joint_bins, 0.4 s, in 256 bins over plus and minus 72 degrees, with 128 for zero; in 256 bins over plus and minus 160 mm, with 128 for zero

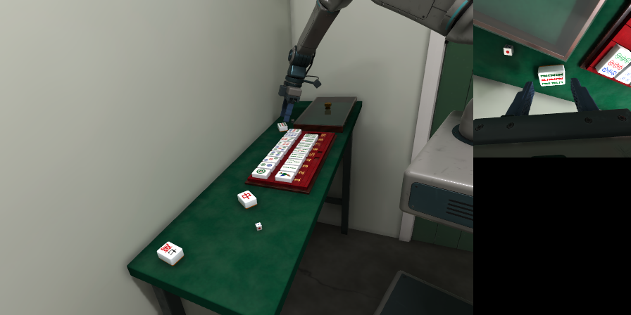R joints 14 58 -9 76 35 44 90, 695 -154 56, 21 22 -95, -73 69 0, 56. Torso joints 540. Camera 52 693 421, 68 -59 -44, -70 -70 -14

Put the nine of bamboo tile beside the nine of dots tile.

128 132 129 126 129 126 128 130 128
